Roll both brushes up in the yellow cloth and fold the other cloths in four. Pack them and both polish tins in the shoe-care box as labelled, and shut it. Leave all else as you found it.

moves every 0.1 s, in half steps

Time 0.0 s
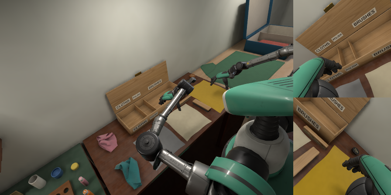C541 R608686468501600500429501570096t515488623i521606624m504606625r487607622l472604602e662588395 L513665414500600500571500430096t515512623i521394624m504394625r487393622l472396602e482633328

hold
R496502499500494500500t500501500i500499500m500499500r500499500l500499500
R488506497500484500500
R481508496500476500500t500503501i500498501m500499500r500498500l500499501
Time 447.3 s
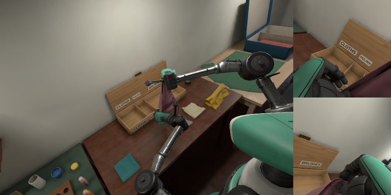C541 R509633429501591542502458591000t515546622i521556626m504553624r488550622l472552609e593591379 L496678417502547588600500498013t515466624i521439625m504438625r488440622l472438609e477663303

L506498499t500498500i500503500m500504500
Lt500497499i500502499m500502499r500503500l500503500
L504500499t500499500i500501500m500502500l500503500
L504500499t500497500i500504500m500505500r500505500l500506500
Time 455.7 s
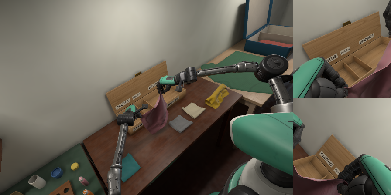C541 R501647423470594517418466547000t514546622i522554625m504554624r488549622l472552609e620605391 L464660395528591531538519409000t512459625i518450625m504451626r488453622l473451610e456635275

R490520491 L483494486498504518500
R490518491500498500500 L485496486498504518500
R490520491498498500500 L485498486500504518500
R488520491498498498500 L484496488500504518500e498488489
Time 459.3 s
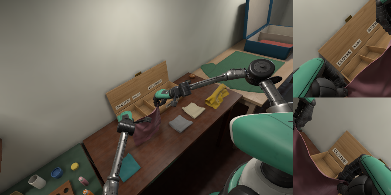C541 R494665415473595515416469544000t514546622i522554625m504554624r488549622l472552609e611609393 L452663385493595530524530408000t512459625i518450625m504451626r488453622l473451610e454632264

R502522490e502506502 L501514488
R505522489e505508503 L503516488502500500500
R509522488e505508503 L507518485
R512522484500500502500e507510504 L510520482
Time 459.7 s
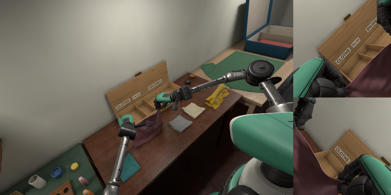C541 R495670412473595515416469544000t514546622i522554625m504554624r488549622l472552609e611611393 L453666382492595530524531408000t512459625i518450625m504451626r488453622l473451610e454633261

R513524480 L513520478
R516524477 L516524475
R518524475 L518524473502500500500
R520524474502500502500 L521526472
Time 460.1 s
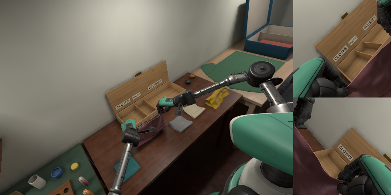C541 R498675408472595515416468544000t514546622i522554625m504554624r488549622l472552609e614613394 L456671377492595531524532408000t512459625i518450625m504451626r488453622l473451610e454635256

R521526472 L521526470502500500500
R521524472 L522526468
R521524472502498502500 L524528468502502500500
R520526474 L521526470
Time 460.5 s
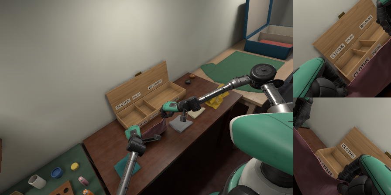C541 R502680402470594516416466543000t514546622i522553625m504554624r488549622l472552609e618618396 L461677371492594532523533409000t512459625i518450625m504451626r488453622l473451610e454638250

R520526474 L521526472502500500500
R520526476e512512503 L520526474e503504478
R520528476500500502500e510514502 L520528474502500500500e503506476
R520530474 L523528472e503506476
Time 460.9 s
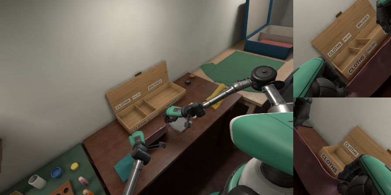C541 R506685398469594516417466543000t514546622i522553625m504554624r488549622l472552609e621621396 L464681366492594534524535409000t512459625i518450625m504451626r488453622l473451610e454639245

R520530474502500502500 L523532470502500500500
R521530472 L523532470
R520530474 L523530470502500500500
R520530474 L523528472
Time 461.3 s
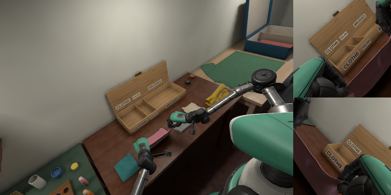C541 R510691392468593516417464543000t514546622i522553625m504554624r488549622l472552609e623626397 L469688360491593535524536410000t512459625i518450625m504451626r488453622l473451610e456642240

R520528476502500502500 L520528474502500500500
R519526478 L520528476
R517524481 L518526475502500500500
R514520483 L515520479
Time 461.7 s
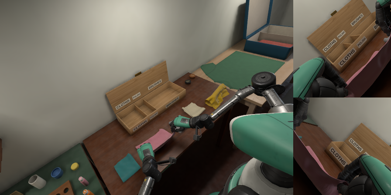C541 R514697387467593517417463543000t514546622i522553625m504554624r488549622l472552609e626631397 L474694355491593536524537410000t512459625i518450625m504451626r488453622l473451610e457644236

R511516486e500504500 L512516484
R507510489 L508510492
hold
R500500500
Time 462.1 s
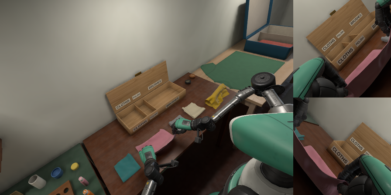C541 R515699386467593517417463543000t514546622i522553625m504554624r488549622l472552609e626631397 L475696353491593536524537410000t512459625i518450625m504451626r488453622l473451610e457645235

L500498500
hold
R503500497 L503500497
R506502493 L506502491498500500500
R509502488498500498500 L509502488
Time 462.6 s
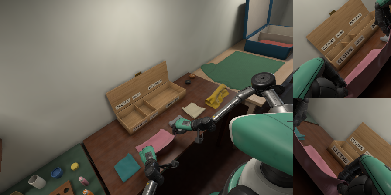C541 R516699385467593517417463543000t514546622i522553625m504554624r488549622l472552609e626632397 L476696352491593535524536410000t512459625i518450625m504451626r488453622l473451610e457645234

R511502486497500495500 L509502486496500499500
R512502484 L512502484496500499500
R512502484499500496500 L512504484494500499500
R512502484497500495500 L514504483494500499500
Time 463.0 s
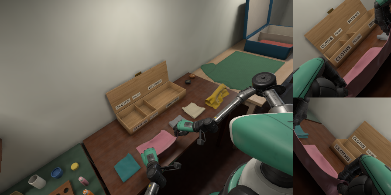C541 R518699382470594516416466543000t514546622i522553625m504554624r488549622l472552609e626631397 L478697349492594533524534409000t512459625i518450625m504451626r488453622l473451610e458644233

R512502484497500495500 L514504483494500499500
R512502484497500495500 L514504483494500499500
R514502485499500496500 L512504484494500499500
R512502484499500496500 L512502484
